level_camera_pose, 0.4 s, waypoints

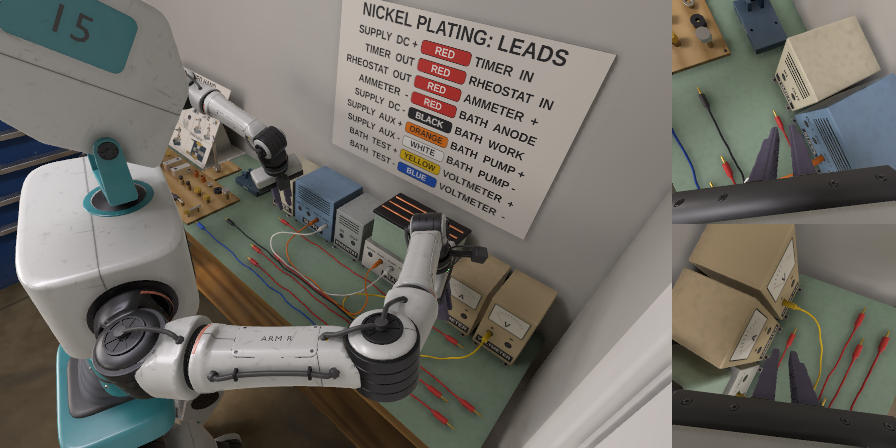R 294 678 554, 36 93 6, -40 21 -89, 17. L -105 680 928, 7 93 35, 85 -24 47, 17. Base. Camera 778, 5 63 78, 100 -7 0
R573669389536593506460521411017 L474670482507593535585476547017 B500500500

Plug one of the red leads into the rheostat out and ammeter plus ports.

R580676381534594500435524428017 L469676485501594533566474571017
